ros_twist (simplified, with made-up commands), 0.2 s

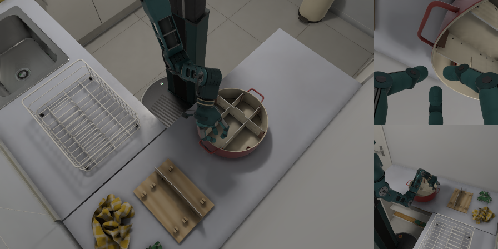R 301 477 159, 7 51 -86, -99 14 1, 24, tips 0 -21 152, 17 10 152, -18 10 152. Base. Camera 654 603 1115, -31 -24 -92, -59 81 -1

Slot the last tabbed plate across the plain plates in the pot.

twist: {linear: {x: 0.236, y: -0.006, z: -0.004}, angular: {x: -0.06, y: 0.00, z: 0.02}}
gripper: {position: 0.024}
thumb: {thumb_x: 0.000, thumb_y: 0.000, thumb_z: 0.000}
index: {index_x: 0.000, index_y: 0.000, index_z: 0.000}
middle: {middle_x: 0.000, middle_y: 0.000, middle_z: 0.000}
cmd_vel: {linear: {x: 0.000, y: 0.000}, angular: {z: 0.00}}
